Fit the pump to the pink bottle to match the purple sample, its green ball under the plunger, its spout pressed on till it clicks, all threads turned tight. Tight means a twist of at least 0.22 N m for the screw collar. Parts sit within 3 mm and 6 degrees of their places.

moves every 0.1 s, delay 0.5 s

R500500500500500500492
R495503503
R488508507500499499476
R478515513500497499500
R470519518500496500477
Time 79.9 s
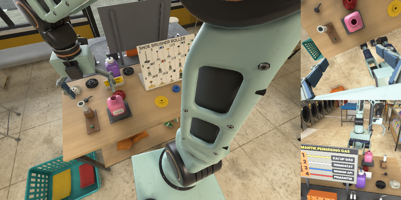C555 R444598323499600500597501523138e516502279

R466522521501495500500
R465523521501495500472
R463524521500495501500
R463524521500496501477
R466522521501496501500
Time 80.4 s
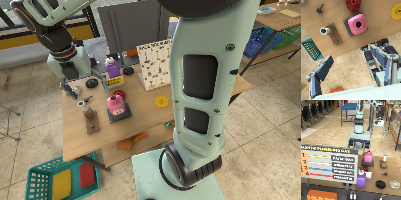C555 R435604329500600499596500527109e509505291

R468520519501496501491
R474516515501496501500
R483511510
R492505506501499501500
R497501503
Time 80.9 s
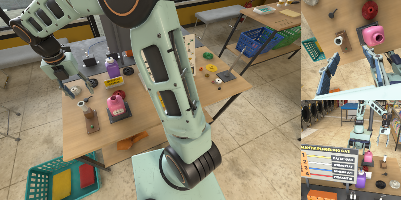C555 R416617340501600499594499535067e493519309

hold
hold
R500501499500500500495
R499507496
R497515493500500500491
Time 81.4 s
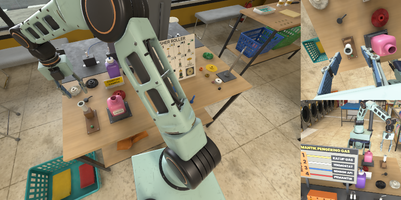C555 R408622345501600500592499538066e485526314

R496521491
R497523490500500501497
R497522492
R498519496
R499515499
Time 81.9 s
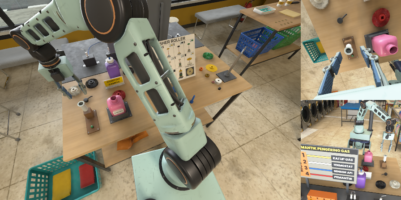C555 R407626343500600500592500538055e484527314

R500512499
R500506499
R500501500
hold
R500500500501500500479
